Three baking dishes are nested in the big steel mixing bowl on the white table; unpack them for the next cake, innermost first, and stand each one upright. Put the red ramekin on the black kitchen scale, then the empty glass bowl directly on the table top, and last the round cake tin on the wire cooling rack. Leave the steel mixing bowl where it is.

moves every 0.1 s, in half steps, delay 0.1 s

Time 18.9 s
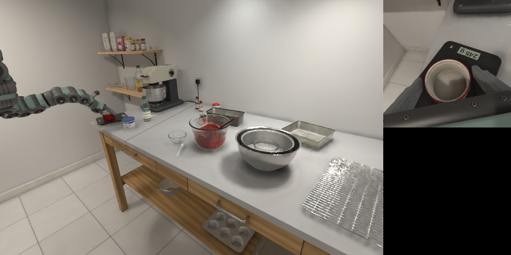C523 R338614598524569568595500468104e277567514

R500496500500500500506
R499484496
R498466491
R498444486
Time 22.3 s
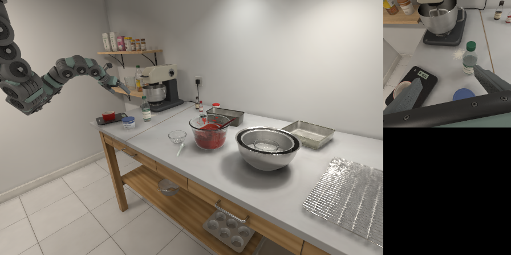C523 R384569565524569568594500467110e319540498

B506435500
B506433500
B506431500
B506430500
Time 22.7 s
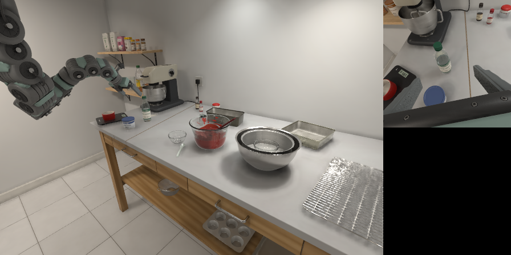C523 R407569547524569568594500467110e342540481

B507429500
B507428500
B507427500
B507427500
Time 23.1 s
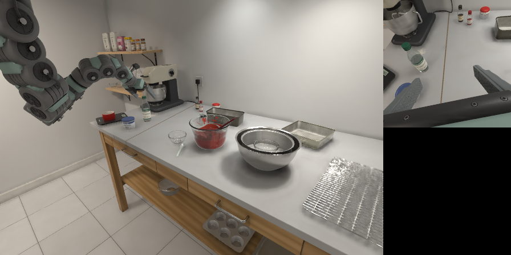C523 R432569529524569568594500467110e367540462

B507427500
B506428500
B506429500
B507430501
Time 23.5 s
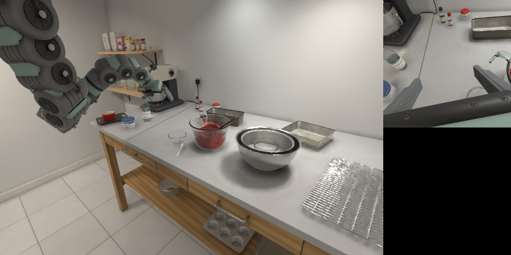C523 R459569509524569568594500467110e393540442

B507431501
B506433500
B506436500
B506438500
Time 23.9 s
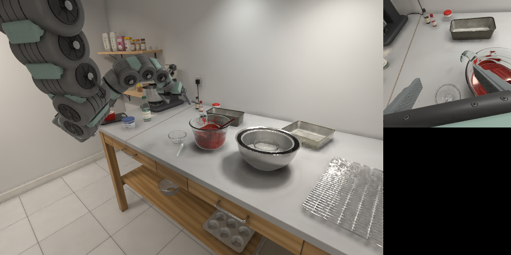C523 R483569491524569568595500467110e418540424

B505441500
B505444500
B505448500
B505451500
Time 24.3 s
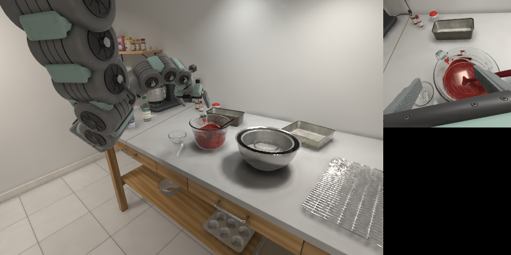C523 R504569475524569568595500467110e439540408

B504455500
B503459500
B503463500
B503468500
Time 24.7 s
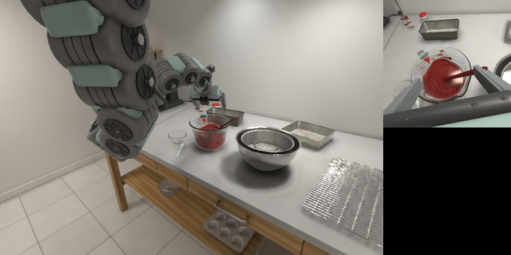C523 R521569462524569568595500467110e456540396

B503472500
B502477500
B502482500
B501487500
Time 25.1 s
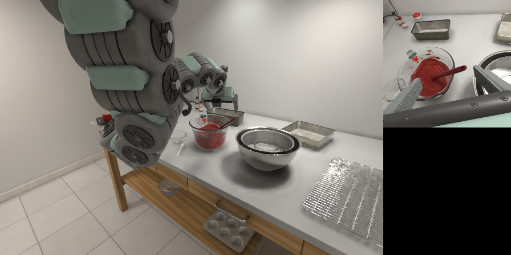C523 R531569455524569568595500467110e466540388

B501491500
hold
hold
hold
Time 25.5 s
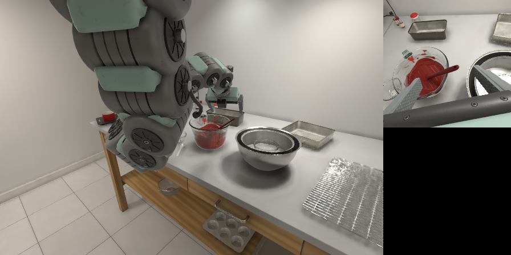C523 R534569452524569568595500467110e469540385

hold
hold
R515504490500504500500
R531508478499508501500e507492499
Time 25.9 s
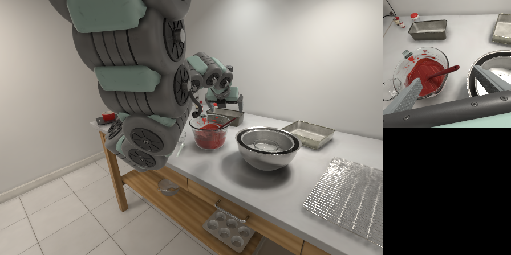C523 R534569452524569568594500467110e469540386

R553516463499514501500e504468499
R566522454496520501500e507466499
R573534443496522501500e524500494
R576540441496524501500e540546488
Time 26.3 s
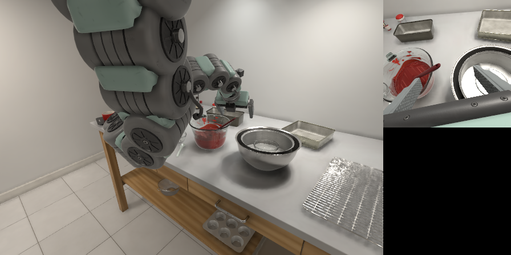C523 R546573444530571564590500457110e471535385

R572550439497522503500e551572479
R567554443499520501500e541564474
R558558445497518500500e533558471
R547554453496516501500e524550473
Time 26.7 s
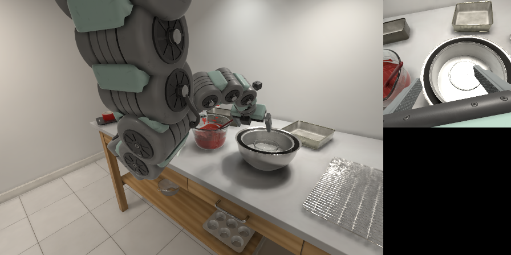C523 R560584432539572557583501444110e480547381

R533540465497512500500e515532481
R521528479499508501500e506516489
R509514489
R503504497500502500500
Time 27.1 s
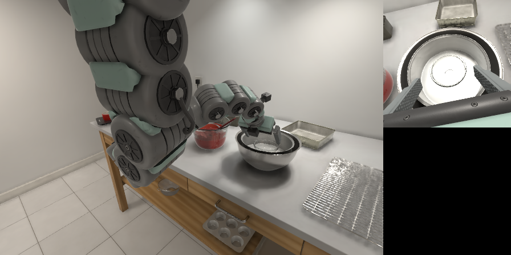C523 R567591425543573553578500437110e484554377

hold
hold
hold
R506512510
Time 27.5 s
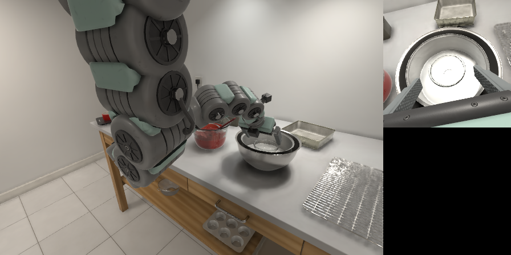C523 R567591425543573553578500437110e484554377

R513526521
R521536527
R525538528
R522538528
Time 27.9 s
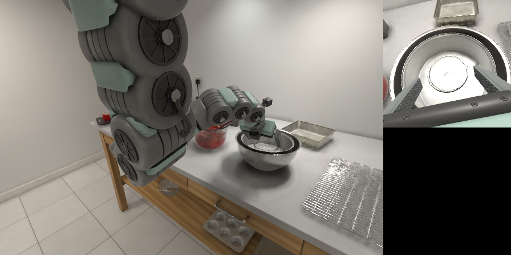C523 R570597430543574553578500437110e486555378

R521532524
R517528519
R515522514
R508512509
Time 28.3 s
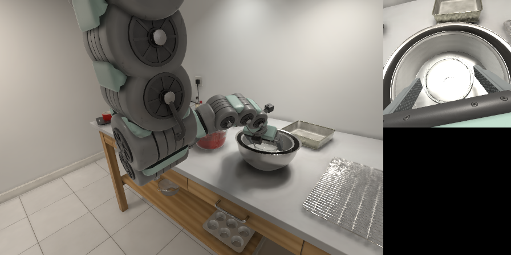C523 R574604434543574552578500437110e490558379

hold
hold
R500500500500500500481
hold
hold
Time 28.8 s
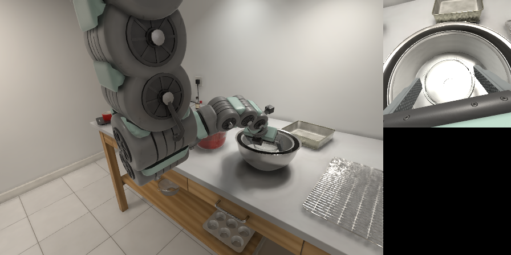C523 R575605435543573553578500437110e491559379

hold
hold
hold
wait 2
R500484500
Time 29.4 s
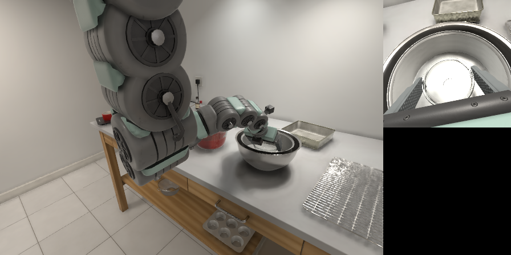C523 R575605435543573553578500437100e491559379

R500466500
R501444501
R501430501
R500426503
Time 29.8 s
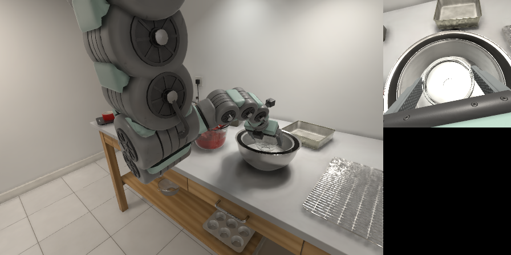C523 R575597435543573553578500437100e491556381

R500430500
R501446501
R501464501
R500484500
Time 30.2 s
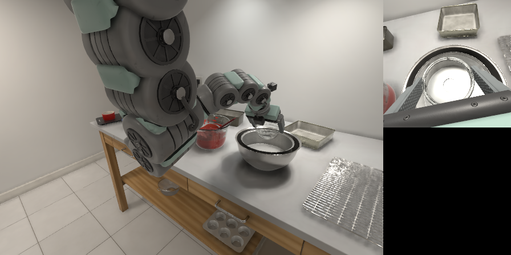C523 R575584435543573553578500437100e492548385

R500494500
hold
hold
hold
R479498500
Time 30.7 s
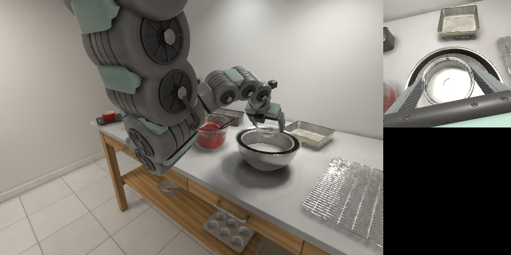C523 R575583435543573553578500437100e492547385

R454498503e459506493
R423500507500498500500
R403500508
R389500510
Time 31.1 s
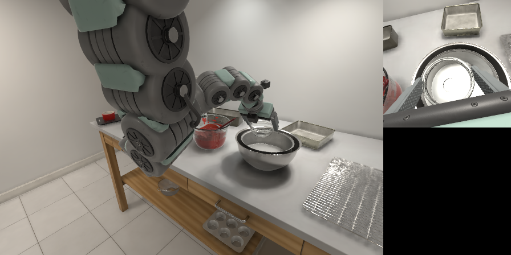C523 R566582436543573553578500437100e485548384

R390500509
R413502508
R440500505
R461498505e461490489
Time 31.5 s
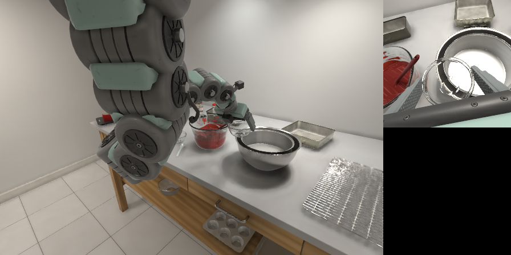C523 R547582437542573553578500438100e466548379

R463498506e449454494
R461500505e447442494
R452506506500498500500
R433522503e450510464
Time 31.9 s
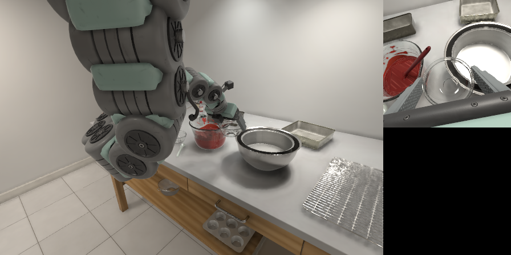C523 R538582438542573553578500438100e456540378

R419540505e452554449
R432566505e476588443
R457590503e503600446
R482604500e511578455
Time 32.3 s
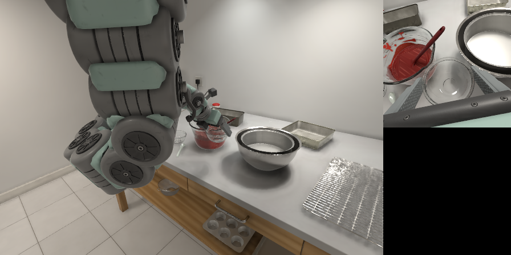C523 R522590440543573553579500438100e448550369

R492606500e509554468
R500588500501498501500
R500572500
R501546499
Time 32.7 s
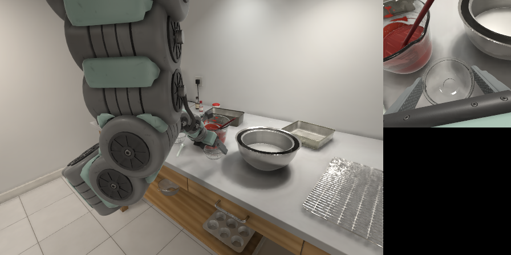C523 R520611440542573554579500439100e449563361

R500526500
R503510500
hold
hold
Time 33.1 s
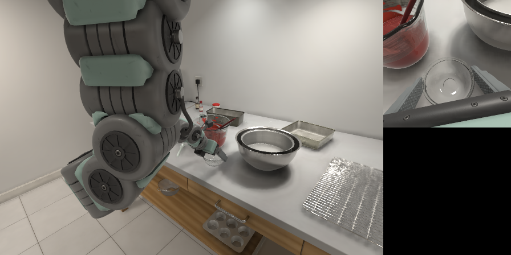C523 R520618440542573554579500439100e450566360

R501500499500500500510
hold
R500502500
hold
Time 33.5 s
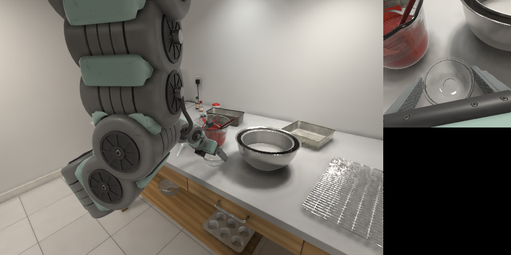C523 R520618440541573554579500439105e450566360

hold
hold
R496480496
R495458491500500500488
R494434490
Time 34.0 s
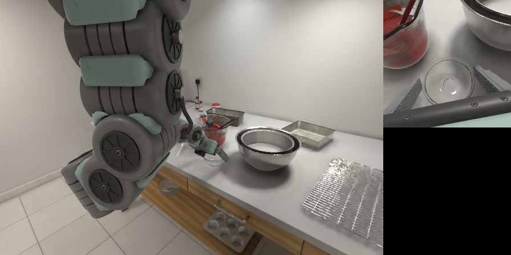C523 R520617439541573554579500439110e450565360

R496414493499500499460e490466509
R507400499499500499460e500466524
R521396508497500497460e510464545
R540410515490498495460e520450571
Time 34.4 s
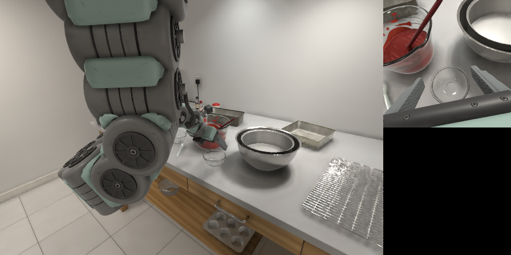C523 R519600437541573554579500439095e448558362

R560430522482494492460e537448587
R579456526475490487460e556452592
R591480527471486486460e573472582
R591500527477488489460
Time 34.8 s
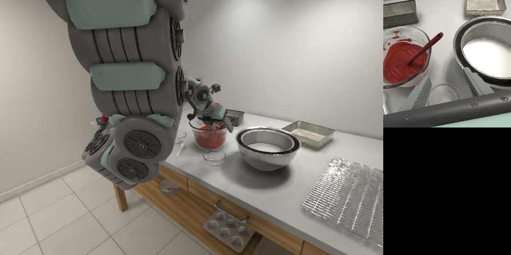C523 R531585441544576547581488443065e455548378

R586514525484490491460
R564518518490494495466
R539518514
R517512507
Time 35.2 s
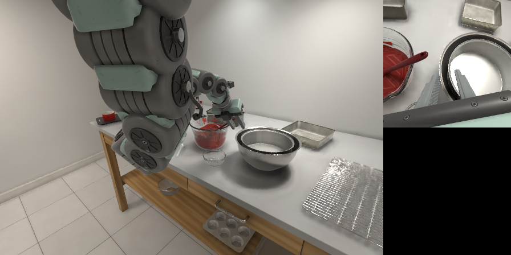C523 R548587446546580539584475451029e471548389

hold
hold
hold
hold
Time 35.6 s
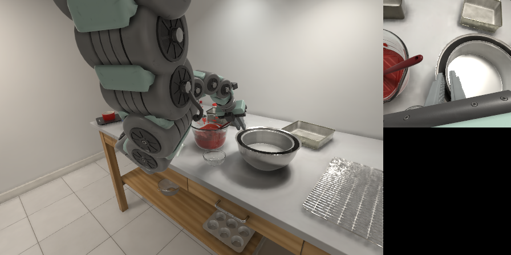C523 R550589447546580539584476451013e473549389

R505514506
R514528509
R517536507
R514532504
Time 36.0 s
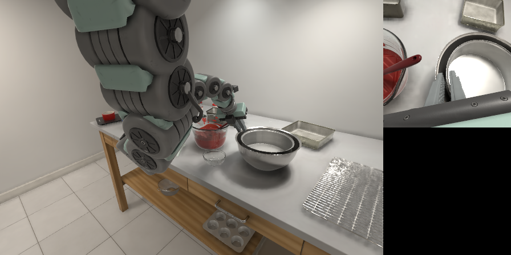C523 R552593448546580539584475452013e475551389

R508530500
R506526498
R504524496
R504522499500498500487
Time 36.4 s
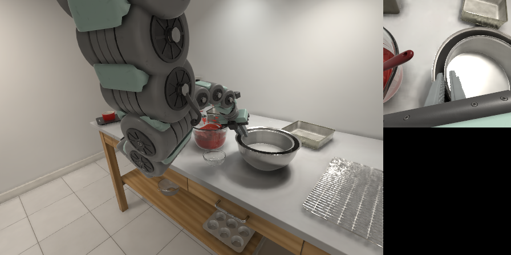C523 R554598448546580539584476451013e477554388

R501514499
hold
R497504500
hold
